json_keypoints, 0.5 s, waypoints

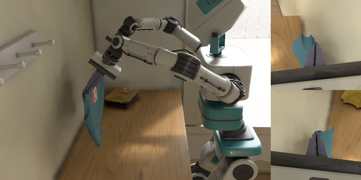R 648 -162 386, 62 0 -79, -79 1 -62, 4. L 649 226 386, 62 -1 -78, 78 0 62, 4. Base. Camera 329 1361 887, 9 -91 -40, -100 -8 -4
{"right": {"points": [573.3, -161.3, 480.0, 656.8, -161.7, 393.0, 638.3, -161.6, 378.5]}, "left": {"points": [574.3, 226.5, 479.6, 658.2, 225.6, 393.0, 639.6, 225.6, 378.2]}, "base": [0.0, 0.0, 0.000]}

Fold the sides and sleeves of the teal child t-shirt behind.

{"right": {"points": [585.8, -161.6, 476.6, 669.1, -162.1, 389.4, 650.5, -162.0, 374.8]}, "left": {"points": [587.0, 226.5, 476.2, 670.6, 225.9, 389.2, 651.9, 225.9, 374.5]}, "base": [-0.6, 0.1, 0.000]}
